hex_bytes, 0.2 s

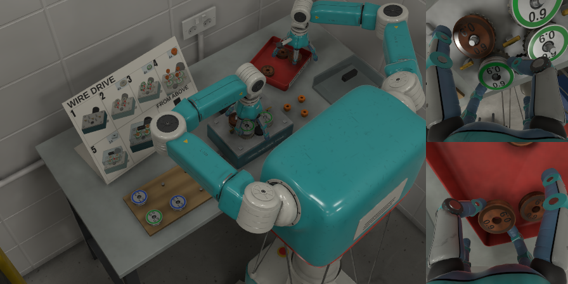R 280 1412 1431, -1 100 0, 13 0 99, 43, tips 0 -28 122, 76 0 122, 0 28 122, -75 0 122. L 90 1339 1056, 0 100 0, 62 0 78, 43, tips 0 27 122, 77 0 122, 0 -29 123, -75 0 122. Base. Camera 1453, -1 80 60, 100 1 0

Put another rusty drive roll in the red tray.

80A7FD847800800800C7A8008008008008008008008008008008008008057F983E800800800C83800800800800800800800800800800800800800800800
